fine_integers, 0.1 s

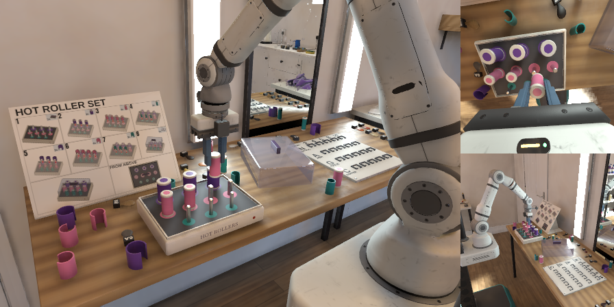R 521 119 169, 0 -1 -100, -6 -100 1, 28. Base. Camera -124 524 533, 74 -52 -41, -56 -83 3
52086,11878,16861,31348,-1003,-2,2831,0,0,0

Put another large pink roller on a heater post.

52523,12695,15836,31440,-457,-60,1848,2,0,0
